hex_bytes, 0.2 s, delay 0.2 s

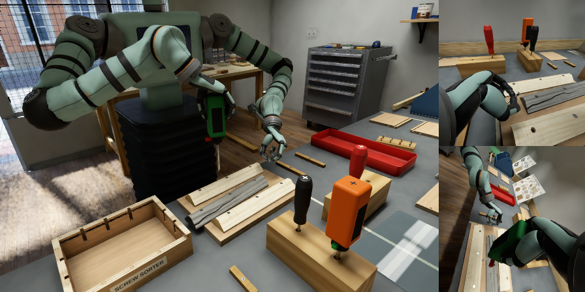R -21 207 620, 1 100 10, 100 -1 3, 37, tips 9 16 104, 17 64 105, 3 67 105. L 123 375 675, -52 71 -48, -68 -1 73, 0, tips 15 -33 90, 16 -44 91, 5 -38 54. Base. Camera 1251, -2 43 90, 100 5 0

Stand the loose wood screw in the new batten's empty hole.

803802800800800800B9B80080080080080080080080080084C86680681A9AD7CEFFF800800800800800800800800800800800800
